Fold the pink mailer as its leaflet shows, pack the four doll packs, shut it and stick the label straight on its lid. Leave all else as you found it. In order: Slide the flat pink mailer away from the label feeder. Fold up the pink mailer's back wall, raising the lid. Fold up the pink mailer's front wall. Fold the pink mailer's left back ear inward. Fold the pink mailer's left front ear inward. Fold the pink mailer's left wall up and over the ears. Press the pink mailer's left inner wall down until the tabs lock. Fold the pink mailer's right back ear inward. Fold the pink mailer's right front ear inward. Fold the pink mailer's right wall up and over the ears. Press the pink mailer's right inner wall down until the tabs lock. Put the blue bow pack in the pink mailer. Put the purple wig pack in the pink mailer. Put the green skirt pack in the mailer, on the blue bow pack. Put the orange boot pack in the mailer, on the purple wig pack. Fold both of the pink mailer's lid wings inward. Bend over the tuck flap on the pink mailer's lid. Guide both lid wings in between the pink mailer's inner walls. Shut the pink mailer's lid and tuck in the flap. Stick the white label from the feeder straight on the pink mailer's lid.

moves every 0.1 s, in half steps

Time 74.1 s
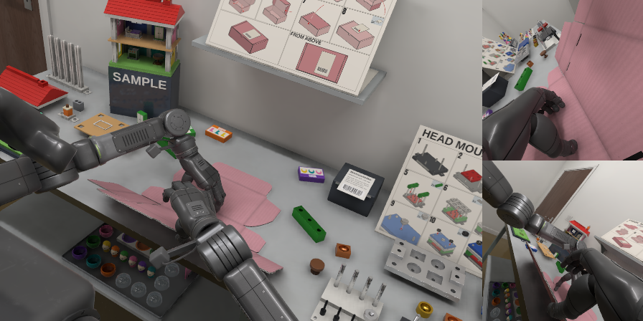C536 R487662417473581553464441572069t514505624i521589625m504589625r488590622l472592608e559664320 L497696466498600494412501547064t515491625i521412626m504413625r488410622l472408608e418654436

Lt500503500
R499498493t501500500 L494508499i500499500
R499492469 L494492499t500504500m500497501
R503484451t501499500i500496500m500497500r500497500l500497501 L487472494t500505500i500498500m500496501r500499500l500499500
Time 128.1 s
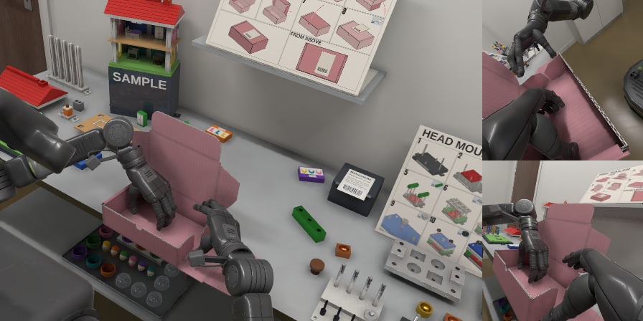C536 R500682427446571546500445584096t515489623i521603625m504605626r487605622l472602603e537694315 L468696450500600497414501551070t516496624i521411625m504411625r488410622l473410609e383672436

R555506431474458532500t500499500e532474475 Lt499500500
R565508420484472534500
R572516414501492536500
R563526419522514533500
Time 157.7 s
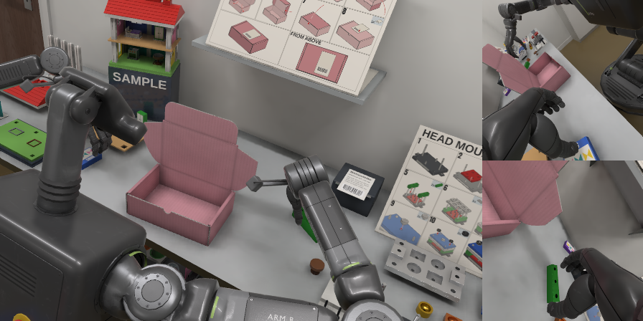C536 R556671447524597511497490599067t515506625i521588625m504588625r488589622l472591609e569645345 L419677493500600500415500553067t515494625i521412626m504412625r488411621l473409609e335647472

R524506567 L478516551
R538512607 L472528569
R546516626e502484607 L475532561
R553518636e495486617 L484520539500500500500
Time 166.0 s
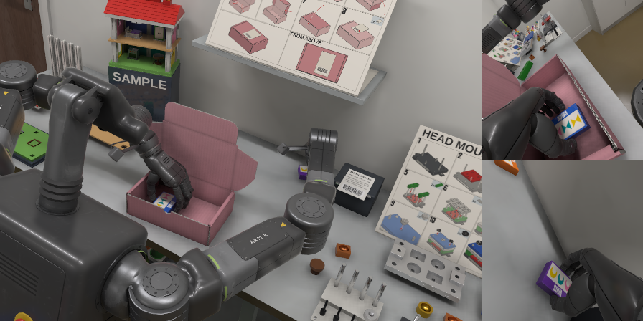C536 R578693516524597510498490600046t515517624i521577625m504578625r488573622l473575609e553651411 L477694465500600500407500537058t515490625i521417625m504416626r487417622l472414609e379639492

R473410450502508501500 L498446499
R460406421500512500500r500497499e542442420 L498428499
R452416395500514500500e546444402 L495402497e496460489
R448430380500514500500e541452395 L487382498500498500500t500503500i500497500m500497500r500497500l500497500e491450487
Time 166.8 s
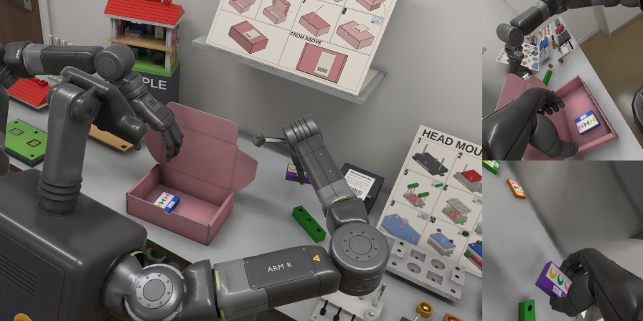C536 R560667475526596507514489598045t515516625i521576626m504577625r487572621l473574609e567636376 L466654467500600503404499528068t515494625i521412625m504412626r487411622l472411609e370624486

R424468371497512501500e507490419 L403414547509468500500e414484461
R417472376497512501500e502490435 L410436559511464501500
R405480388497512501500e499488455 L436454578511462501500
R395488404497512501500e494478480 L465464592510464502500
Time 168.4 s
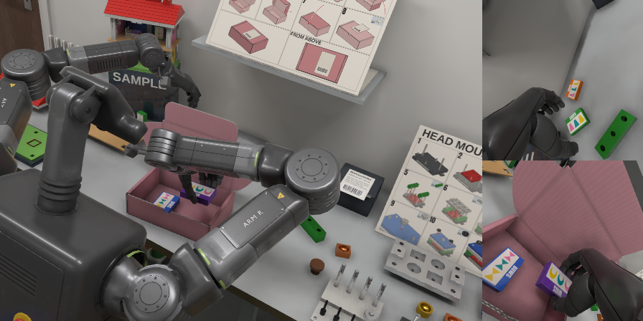C536 R498676458527596501534490594045t515516624i521576626m504577626r487572621l473574609e549619403 L473669545489598519410499457068t515495625i521412625m504412626r487411622l473411609e387630491

L538582569504492500500
L527564550505494498500
L515536525
hold
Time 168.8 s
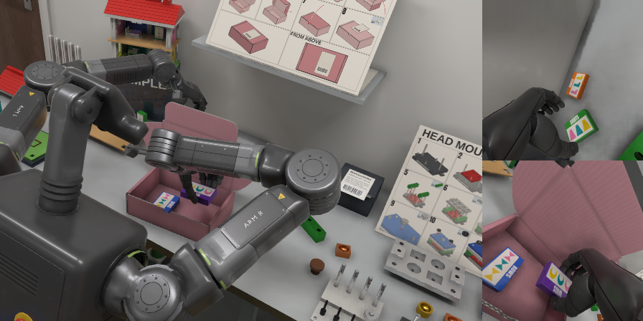C536 R498676458527596501534490594045t514516624i521576626m504577626r487572622l473574609e549619403 L479682557488597521412500453068t515495625i521412625m504412626r487411622l473411609e397637493

R499498497500502500500
L502498496
hold
R500512500
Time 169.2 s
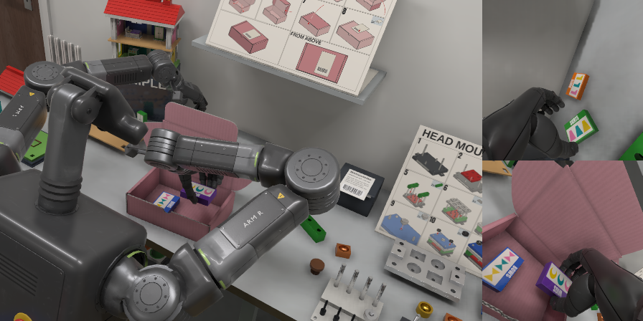C536 R498676458527596500535490593045t514516624i521576626m504577626r487572622l473574609e549619404 L479683557489597521412500453068t515495625i521412625m504412626r487411622l473411609e398637493

R500538500
R499562497 L497514501500502500500t500496500i500504500m500504500r500504500l500502500
R499572497 L494544508500504500500i500502500m500501500l500502500
R499564497e501534521 L490562511500506500500t500499500m500502500r500502500l500499500
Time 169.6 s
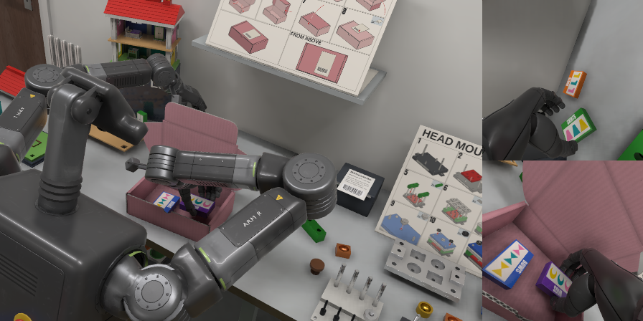C536 R498688458527596500535490593045t514516624i521576626m504577626r487572622l473574609e549625407 L478688558489597521411500454063t515492625i521414625m504414626r487415622l473416610e397639493

R498548499e502522514 L493556510t500499500i500501500m500501500r500501500l499498499
R499530497 L495536506t500495500i500503500m500503500
R499520497 L496522503t500500499i500501500m500501500
R501510498t500506499i500497499m500498499 L497514501t500495500i500503500m500502500r500506500l499503499
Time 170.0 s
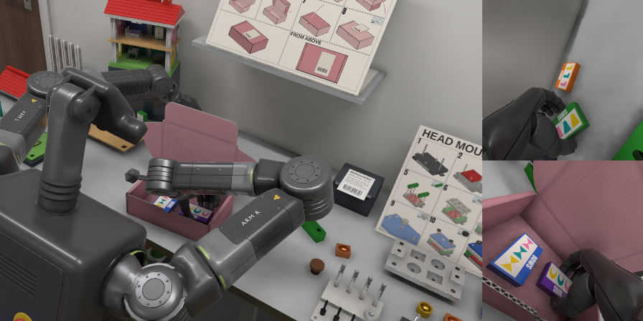C536 R498694458527596500535490593045t514516624i521576626m504577626r487572622l473574609e549628410 L477696560489597522410500455059t515490624i521416625m504415626r487415622l473416611e397644494

Rt500501500i500499500m500499500r500500501 Lt500499500m500503500r500502500l499497499
Rt500499500i500501500m500501500r500501500l500501500 Lt500495500i500505500m500505500r500505500l500498498
Rt500499500i500502500m500502500r500502500l500502500 Lt500496500i500505500m500505500r500505500l500501499
Rt500498500i500502500m500503500r500503499l500503500 Lt500496500i500505500m500506500
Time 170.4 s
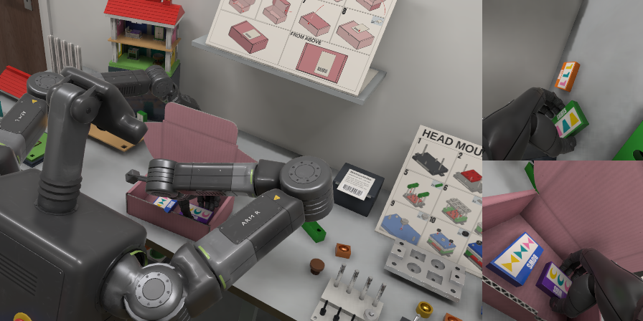C536 R498695458527596500535490593049t514514624i521578626m504579626r487573622l473575609e549629410 L477696560490597522410500455050t515485624i521420625m504420626r487421622l473416609e397645494

Rt500498500i500503500m500503500r500504500l500504500 Lt500496500i500505500m500506500r500505500l500505500
Rt500495500i500505500m500505500r500510500l500509500 Lt500501500i500505500m500506500r500505500l500505500
Rt501496500m500503500l500507500 Li500505500m500500499r500505500
Rt501498500l500504500 Lt500499500i501500500m500501499r500501500l500506500
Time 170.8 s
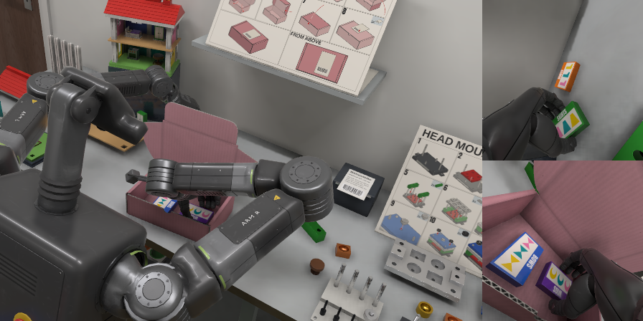C536 R498695458527596500535490593058t515510624i521583626m504583625r487583622l473583609e549629410 L478696560490597522410500455048t515487625i521424625m504424625r487426622l473422609e397645494

Rl500503500 Lt500492499i500501499m500501499r500501500l500505500
Lt500487499i500503500m500504500
Lt500486498i500504499
R499492497 L498480490i500505500
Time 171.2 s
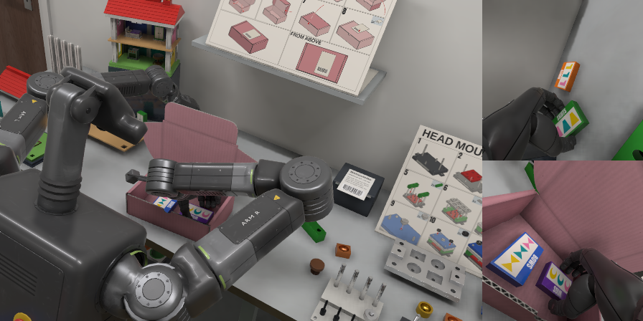C536 R498695458527596500535490593058t515510624i521583626m504583625r487584622l473586609e549629410 L477696560490597522410500455045t516484624i521423625m504424626r487425622l473426609e397645494

R499478497 L492450479499502502500i500506499m501505498r500502499l500502500
R499458497 L485414457500504500500e466450493
R499436497 L473390432500508500500
R503420493500492500500 L462382411500512500500
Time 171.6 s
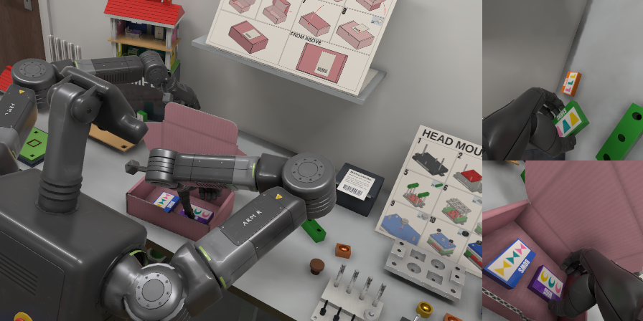C536 R498686458527596501534490593058t515510624i521583626m504583625r487584622l473586609e549625408 L474680551490597522409500459045t516484624i521424625m504425625r487425621l473428609e390637493

R511408481499480502500e527464433 L458384402500514500500
R528410469496462503500t500505500i500495500m500495500r500495500l500494500 L456390397500514500500
R547424456495442502500 L456394393499516502500e431454472
R572448450492430503500t500505500m500495500r500495500 L456404393497516501500e437458470
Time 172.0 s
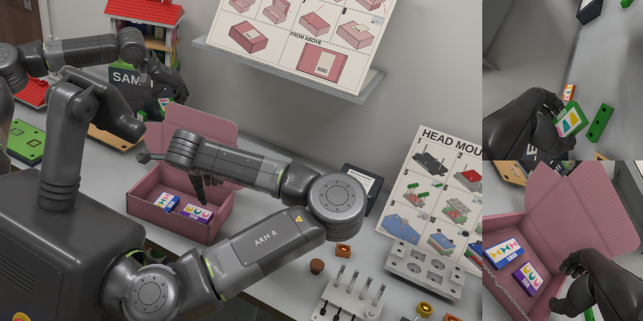C536 R504670452525597505506493600050t515514624i521579626m504579626r487580622l473580609e558621390 L465660531492597524405500468045t516484624i521424625m504425625r487425621l473428609e375627488

R592474451492426503500m500499500 L459412396497516501500e447468472
R605492457493428501500t500507499i500497499m500498499 L459422399497516501500e450476474
R613506463495430502500t500501500i500499500m500499500 L461428400499518502500
R616516465495432502500t500505500i500496500m500498500 L459432399500520500500
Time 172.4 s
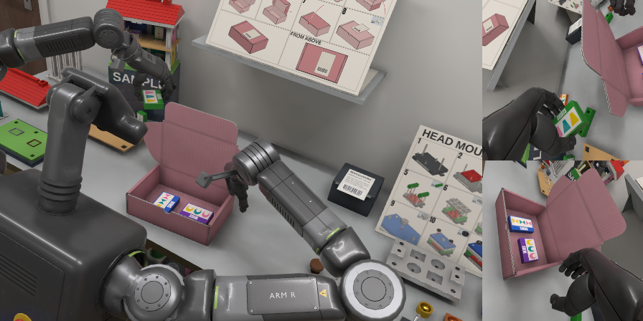C536 R521669445519598510465497594043t515519624i521577625m504577625r487578622l473580609e569637358 L459647514494597524403500477045t516484624i521424625m504425625r487425621l473428609e365621482

R617526463495434502500t500498500i500500501m500500501 L460444397498524499500
R618530461496434500500 L462456393498526499500
R613532458496434500500i500502500m500501500 L468474390497530501500e467494480
R596530457496440500500 L479496395499532502500
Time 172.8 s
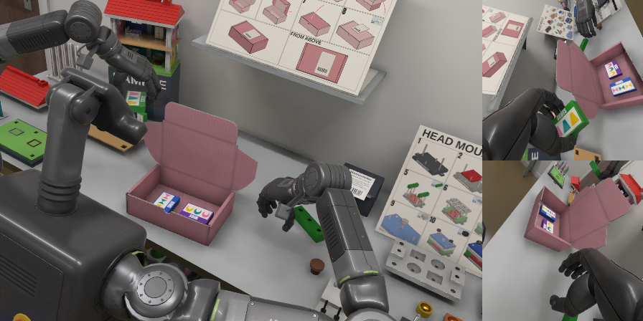C536 R546676437511598514426499567045t515517624i521577626m504577626r487578622l473580609e569648343 L452638491499597525400500497045t516484624i521424625m504425625r487425621l473428609e357620479

R572524461496450500500 L494522400497534501500
R538512476498470499500 L516554410498534499500t498488499m500505500r501501500
L538580421498534499500
L560600433500532500500e540514528
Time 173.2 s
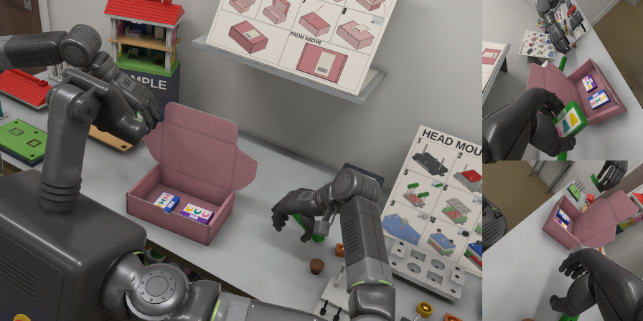C536 R553678433508598515415499552046t515517624i521578626m504578626r487578622l473580609e569650342 L456650475504597524402500519045t515484625i521424625m504424626r488425622l473428609e356623479

L576608443498528499500e562512534
R498498499 L584610454498524499500e578514537
L582602463498520499500e585518536
L566584474500516500500
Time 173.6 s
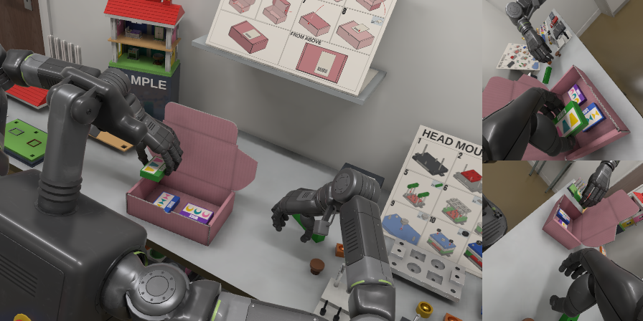C536 R553678433509598515415499553046t515517624i521578626m504578626r487578622l473580609e569650342 L472670466507597523406499534045t515484625i521424625m504424626r488425622l473428609e370625486

L546560482501510498500t501488498m500505498
L524532491
hold
hold
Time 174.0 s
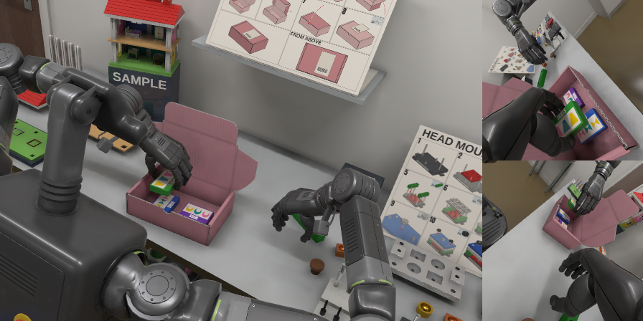C536 R553678433509598515415500553046t515517624i521578626m504578626r487578622l473580609e569650342 L477677465509597523407500537045t515484624i521424625m504424625r488425622l473428609e377627489

hold
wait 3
R499498502
hold
hold
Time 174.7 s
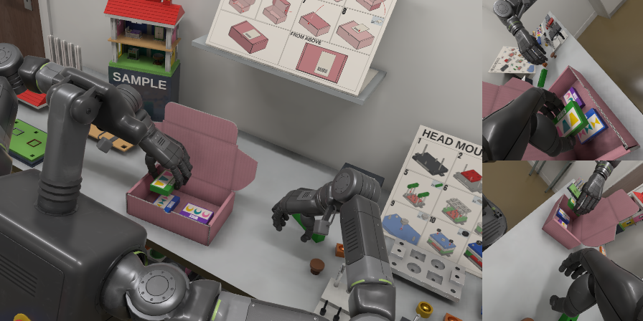C536 R553678433509598515415500553046t515517624i521578626m504578626r487578622l473580609e569650342 L477677465509597523407500537045t515484624i521424625m504424625r488425622l473428609e377627489

hold
L498534499
L498568499
L496574498
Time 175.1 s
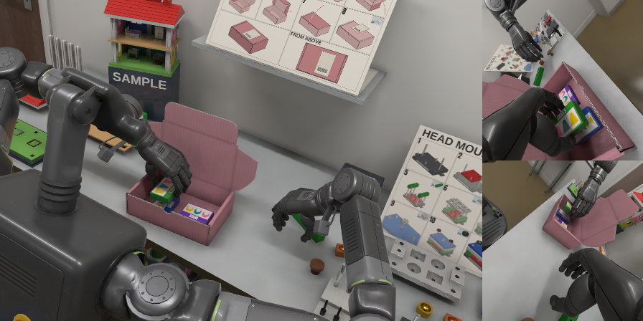C536 R553678433509598515415500553046t515517624i521578626m504578626r487578622l473580609e569650342 L477685465509597523407500537045t515484624i521424625m504424625r488425622l473428609e377630490

L496548498e506516505
L498526499
L499516497t500491499i500504500m500504499r500501500
Lt500497500i500501500m500501500
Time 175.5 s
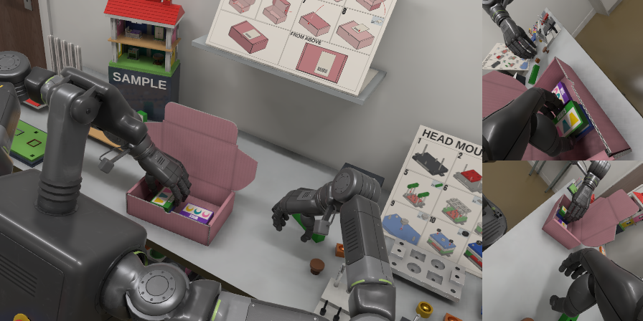C536 R553678433509598515415500553046t515517624i521578626m504578626r487578622l473580609e569650342 L477690465509597523407500537045t516484624i521424625m504424625r488425622l473428609e378633491

Lt500501500i500499500m500499500r500499500l500499500
Lt500501500i500499500m500499500r500498500l500498500
Lt500502500i500498500m500498500r500497500l500497500
Lt500502500i500498500m500497500r500497500l500497500
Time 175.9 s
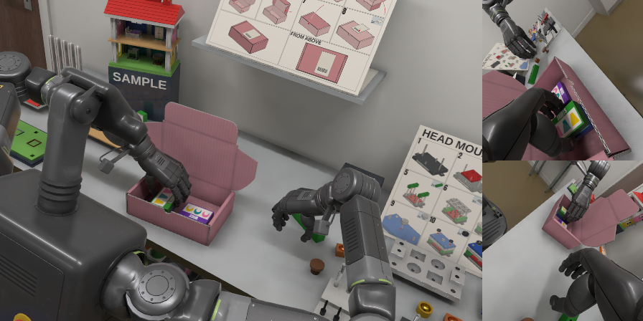C536 R553678433509598515415500553046t515517624i521578626m504578626r487578622l473580609e569650342 L477691465509597523407500537050t516487625i521422625m504422625r488423622l473426609e378633491

Lt500505500i500495500m500494500r500493500l500493500
Lt500504500l500491500
Lt500502500
Ll500495500
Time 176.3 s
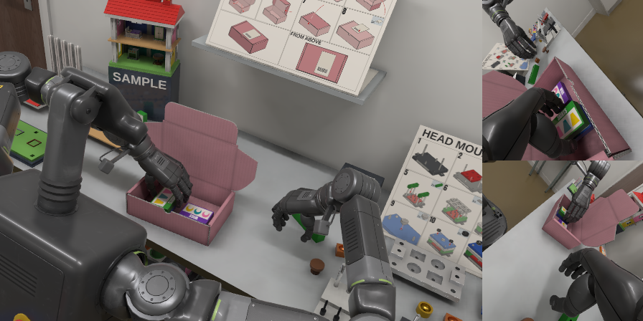C536 R553678433509598515415500553046t515517624i521578626m504578626r487578622l473580609e569650342 L477691465509597523407500537058t515490625i521417625m504417625r488417622l473417609e378633491

L496496498l500497500
L496484498
L498468499l500499500
L497448501
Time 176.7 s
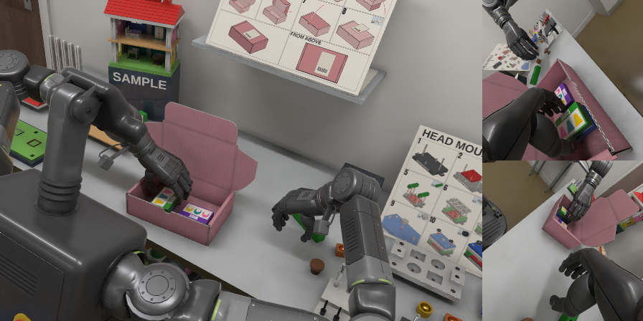C536 R553678433509598515415500553046t515517624i521578626m504578626r487578622l473580609e569650342 L477687465509597523407500537058t515490625i521417625m504417625r488417622l473414609e378632490

L498428499
L497400501
L497378501500498500500t500502500i500497500m500497500r500497500l500497500e493452481
L494358504498496499500t500505500i500494500m500495500r500495500l500495499e494444475
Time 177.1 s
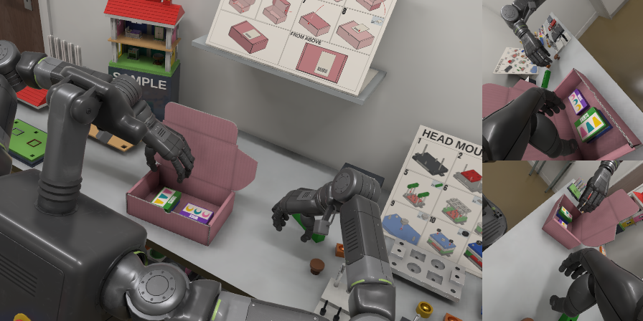C536 R553678433509598515415500553046t515517624i521578626m504578626r487578622l473580609e569650342 L477667465509597523407500536060t515491625i521416625m504415625r488415622l473412609e376625488

L490350506498492499500i500495500r500495500e495444473
L488346512498488499500e498446472
L484350519496482498500l500501500e500448471
L480362533495474496500e494452471
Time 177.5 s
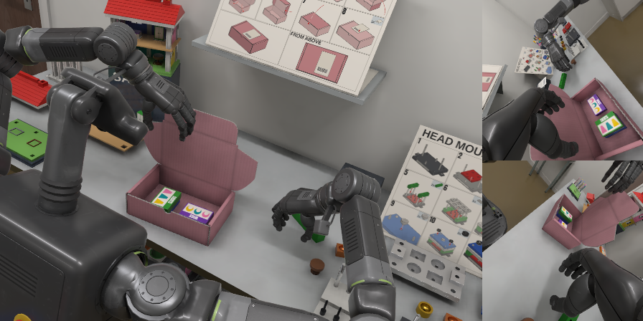C536 R553678433509598515415500553046t515517624i521578626m504578626r487578622l473580609e569650342 L475642467508597522404501529068t515495625i521412625m504412625r488411622l473410608e375615482

L479380545495466496500l500502501e493458472
L483414558495462496500e493468477
L490450568494460495500
L501494587494456493500l500498500
